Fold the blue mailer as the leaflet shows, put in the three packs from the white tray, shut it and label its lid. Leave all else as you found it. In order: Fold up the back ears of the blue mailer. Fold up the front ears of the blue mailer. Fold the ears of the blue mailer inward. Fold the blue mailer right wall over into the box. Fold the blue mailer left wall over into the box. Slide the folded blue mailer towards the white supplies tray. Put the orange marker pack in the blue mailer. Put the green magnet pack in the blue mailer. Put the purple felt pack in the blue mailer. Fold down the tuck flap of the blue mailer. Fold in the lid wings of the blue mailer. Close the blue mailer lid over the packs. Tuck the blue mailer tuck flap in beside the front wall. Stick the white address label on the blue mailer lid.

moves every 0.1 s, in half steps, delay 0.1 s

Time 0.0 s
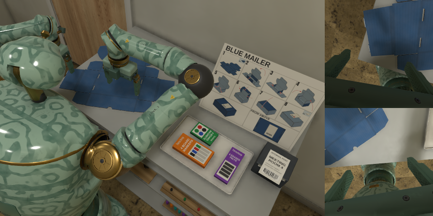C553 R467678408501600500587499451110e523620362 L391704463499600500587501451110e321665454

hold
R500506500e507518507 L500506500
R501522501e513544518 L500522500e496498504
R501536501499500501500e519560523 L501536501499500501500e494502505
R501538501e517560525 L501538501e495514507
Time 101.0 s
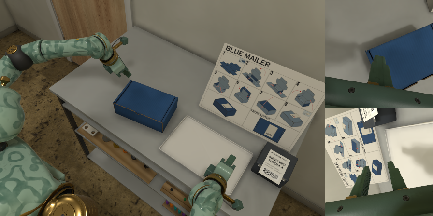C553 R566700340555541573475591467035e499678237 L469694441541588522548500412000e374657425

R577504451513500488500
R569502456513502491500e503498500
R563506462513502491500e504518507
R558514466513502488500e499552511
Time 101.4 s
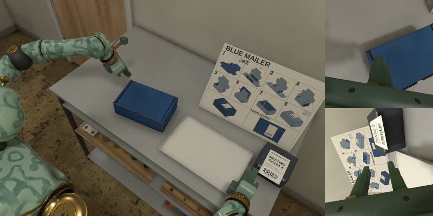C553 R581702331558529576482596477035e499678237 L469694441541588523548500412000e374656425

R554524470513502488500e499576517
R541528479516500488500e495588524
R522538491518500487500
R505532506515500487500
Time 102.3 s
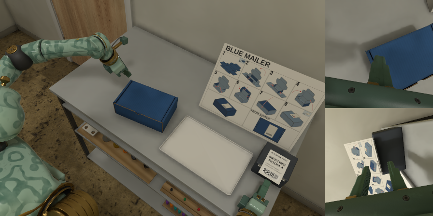C553 R590711327561511579494599491035e496704245 L469694441541588522548500412000e374656425

hold
R505496509494500505500
R513494518488500511500
R517494522484500512500
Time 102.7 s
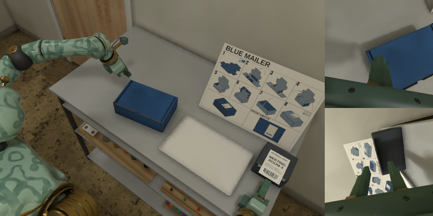C553 R592711329560515578491599488035e500697244 L469694441541588522548500412000e374656425

R517494525484500512500e545410513
R517498528491498508500e536434521
R517500528e527466527
R513498515
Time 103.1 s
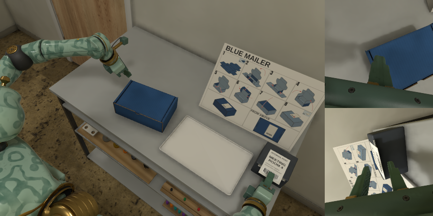C553 R596711334558525577485597480035e508684249 L469694441541588522548500412000e374656425

R504498504
hold
hold
hold
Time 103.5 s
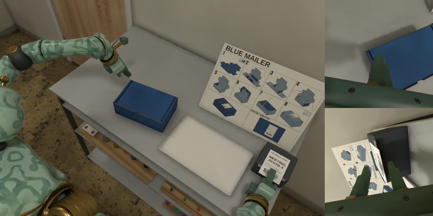C553 R597711336558525577485597480035e508683249 L469694441541588522548500412000e374656425

R499498499500502500465
hold
hold
hold
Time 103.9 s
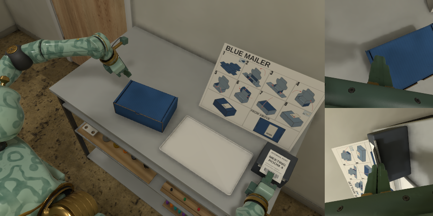C553 R597711336559526577485597480000e508683249 L469694441541588522548500412000e374656425

R499496499
R500490500
R500486500
R499484499501500499500
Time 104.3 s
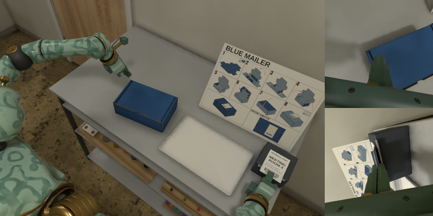C553 R597709336559526577485597480000e509681249 L469694441541588522548500412000e374656425

R499480499504500496500
R499472499509500495500
R499460499510500493500
R499448499512500492500
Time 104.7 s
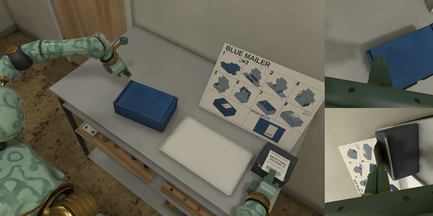C553 R597703336560519578488598485000e508683248 L469694441541588522548500412000e374656425

R499454499509500492500
R499476499
R499494499501500499500
hold
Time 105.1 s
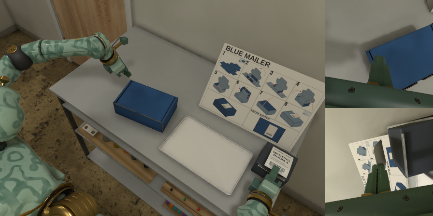C553 R597697336560514578492599489000e507684247 L469694441541588522548500412000e374656425

hold
R484496512499498501500
R469494523497496503500
R465494527496496501500
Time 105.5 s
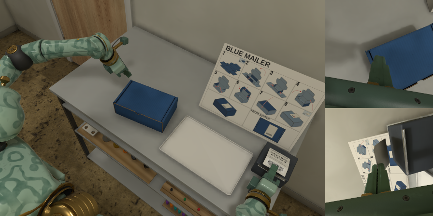C553 R594697338559516579491599488000e507681247 L469694441541588522548500412000e374656425

R466492528496496501500
R468494527497496503500
R471494524497496503500
R475494520
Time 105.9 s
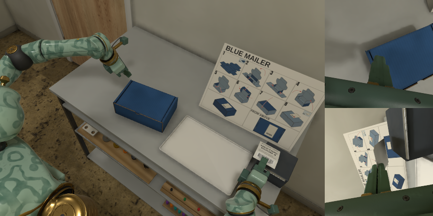C553 R587696344557518580490598485000e508673246 L469694441541588522548500412000e374656425

R477496519496498501500
R477496519
R477496519497498503500
R477496519
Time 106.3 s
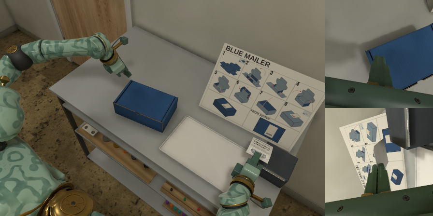C553 R582695348555521581488598483000e508665248 L469694441541588522548500412000e374656425

R477496519497496500500e502470509
R465492527496494501500e502460511
R452492539496494504500e505452520
R444490546493494504500e505452523
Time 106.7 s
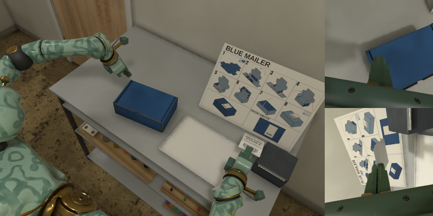C553 R574694354552524582488597480000e509657251 L469694441541588522548500412000e374656425

R434490555491492505500
R422488563491492505500
R416488566491492505500
R415488567490490507500
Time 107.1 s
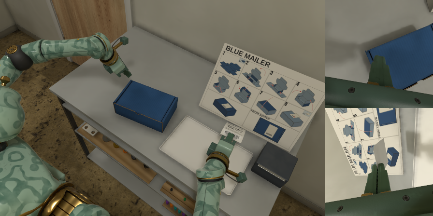C553 R558691367547531583485595473000e510643260 L469694441541588522548500412000e374656425

R414492565491490505500
R411496562496492504500
R411498554503494500500e506484548
R409502551510496496500e516508545
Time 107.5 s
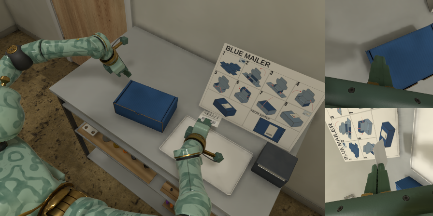C553 R539691381542535584485594469000e510633273 L469694441541588522548500412000e374657425

R407506547512498495500e522518551
R406508545513500494500e526526561
R407508544513500494500e521524579
R407510544513500494500e513514594 L504500499
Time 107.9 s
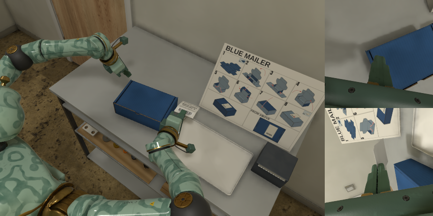C553 R519692391543525587489597477000e515637288 L469694441541588523548500412000e374656425

R406508545513498494500e502518609 L539506489
R407510547513498494500e502532606 L574514481
R409514545510500496500e504554602 L560512483
R413516541507500496500e494556597 L523504493
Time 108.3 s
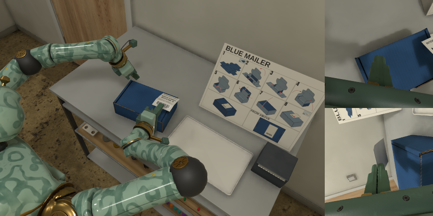C553 R498695402544516588492599486000e516645312 L480697438541589522548500412000e385658419

R426512535e488546579
R444512524e490544555
R471510513e496530528
hold
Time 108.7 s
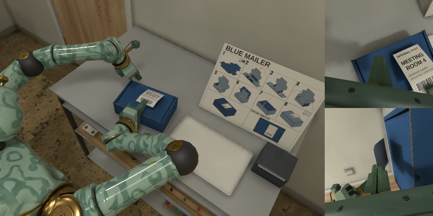C553 R486698407544514589494599487000e513653324 L480696438541588522548500412000e386658419

hold
hold
hold
R499500499
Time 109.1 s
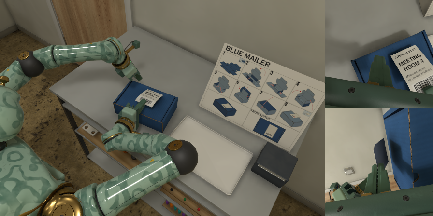C553 R486698408544514589494599488000e514653324 L480696438541588522548500412000e386658419

hold
R499498499 L497498500
hold
hold
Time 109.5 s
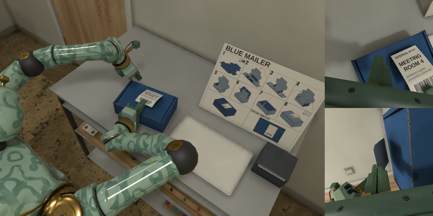C553 R486698408544514589494599488000e513653325 L480696439541588522548500412000e385658419

hold
R499520501 L532510482
R497540503 L564522466
R499540501 L573528461
R499532501 L564526463
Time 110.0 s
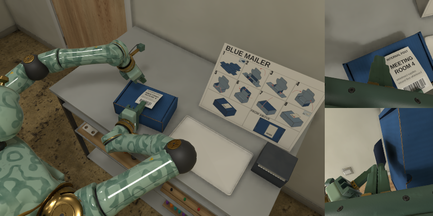C553 R486704408544514589494599488000e513658327 L489700434541589522548500412000e397660410

R499516499500502500500 L541528476
L520532487
L507530496
L501522499
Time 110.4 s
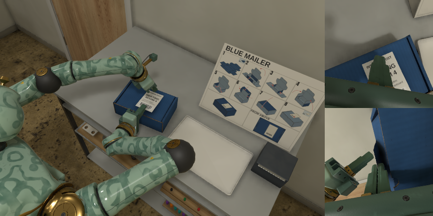C553 R486707408545514588494599488000e513660329 L496707430541589522548500412000e403664403

L500516500
L499510499
L499506499
hold
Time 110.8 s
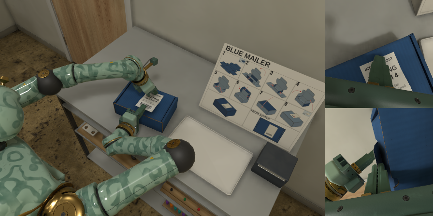C553 R486707408545514588494599488000e513659328 L497710429541588522548500412000e403666404

hold
R499496499500500500510
R499494499500500500509 L500504500
hold
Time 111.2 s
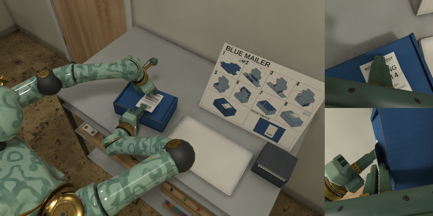C553 R485707408545514588494599487010e513659328 L497710429541588523548500412000e403666404

R497498497
R490498480
R481500461e512520486
R478506455
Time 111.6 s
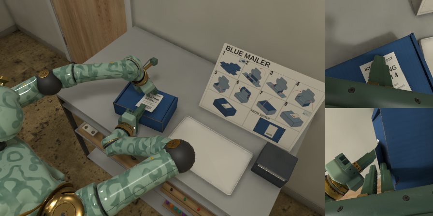C553 R484706405545514588494599487009e514661327 L497710429541588523548500412000e403666404

R481516458
R491532476
R502546493
R505536506
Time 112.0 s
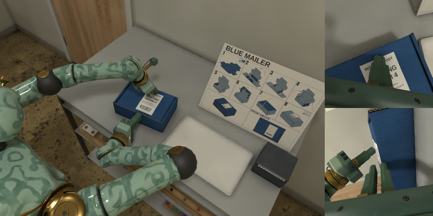C553 R481712398545514588494599487009e514668327 L497710429541588523548500412000e403666404

R505514509 L499504496
L487506477
L474506451e467492538
L465508435499502501500e464486538
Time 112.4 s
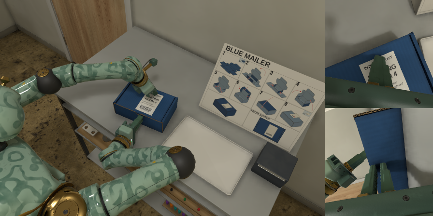C553 R482715399545514588494599488009e514669328 L495710427542588523548500412000e399665409

L462510426
L460510423
L465510429
L476510456
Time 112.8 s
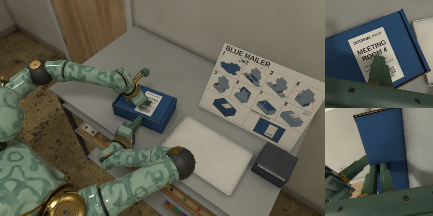C553 R481715399545514588494599488009e514669328 L488710412543587524548501412000e393661414

hold
hold
hold
R494500487 L489470502
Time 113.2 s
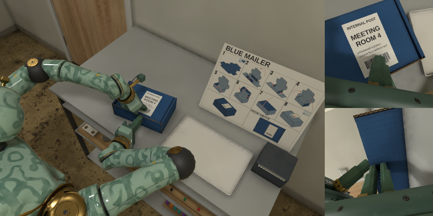C553 R481715399545514588494599488009e514669328 L486710409543587523548500412000e392661414

R489498470e502510493 L475438512497500503540
R506488465500510500500e503504492 L451434523499500501540
R531480469500522500540e505500487 L426454532500500500540
R542478472500528500540e506500486 L416466539500500500540
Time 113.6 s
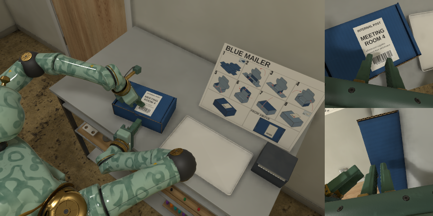C553 R482714393549514586493599488009e515670325 L478700412542588522547500412051e382654420

R542476469500528500540e506498486 L415468537
R541476465500530500532e506502486 L413468536500500503500
R541476465500530500500e505504487 L413468536
R539478462500528500500e506500486 L415468537
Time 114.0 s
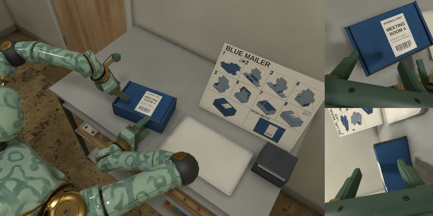C553 R492709386566514574491599489080e517669322 L460693420542588522547500412080e364650428

R534478463500526500500e505506485 L415468537
R521484478501516499500e503502492 L416466536
L422468533
L449482522
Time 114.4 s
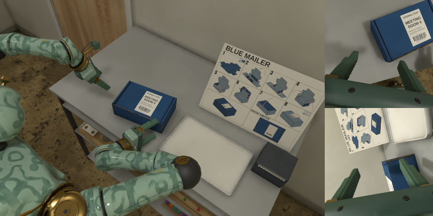C553 R497705380576514564489599491080e517669320 L441685428542588522547500412080e346649431

R501498501500502500500 L483494508
hold
hold
R499500499
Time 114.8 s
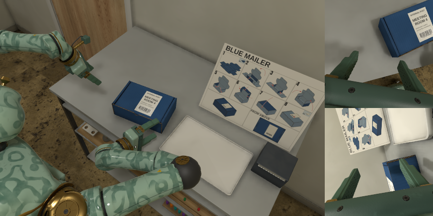C553 R498705381576514563489599491080e517669320 L437684430541588522547500412080e344648431

hold
B495500500
B483500500
B469500500
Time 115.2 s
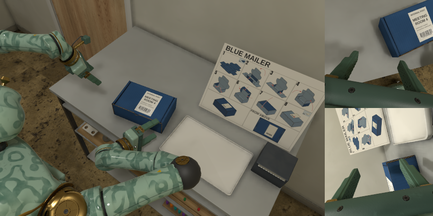C553 R497706380576514563489599491080e516670318 L436685429541589522547500412080e342648428

B460500500
B461500500
B471500499
B485500499
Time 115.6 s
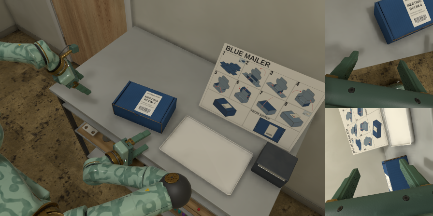C553 R488705365576514563489599491080e507670304 L427684415541588522547500412080e334648414

hold
hold
hold
hold
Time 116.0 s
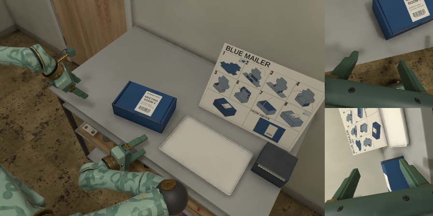C553 R487705363577514563489599491080e507670303 L427684413541588522547500412080e334648414

hold
hold
hold
hold
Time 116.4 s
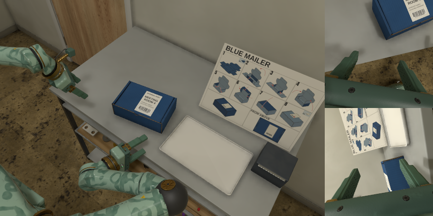C553 R487705363577514563489599491080e507670303 L427684413541588522547500412080e334648414

hold
hold
hold
hold
